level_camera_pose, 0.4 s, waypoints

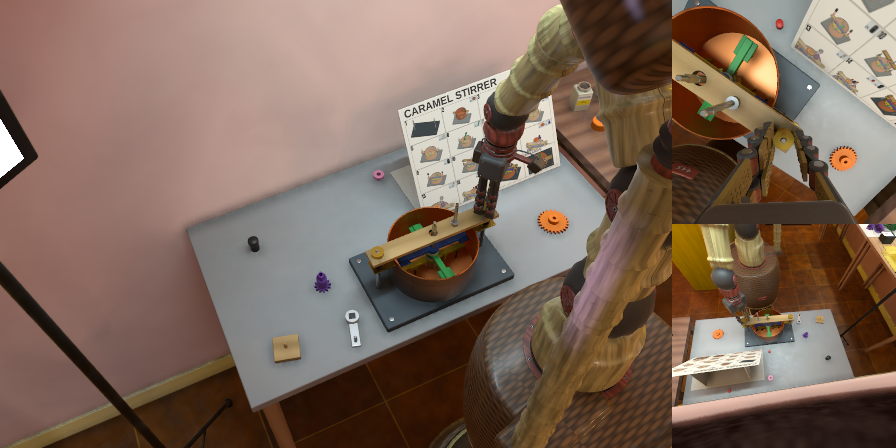R 264 1088 876, -1 100 0, 47 0 88, 26. Camera 2067, -5 79 61, 100 7 0
R566772469499600500547500588026

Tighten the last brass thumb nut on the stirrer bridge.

R566772469500600500598500518020
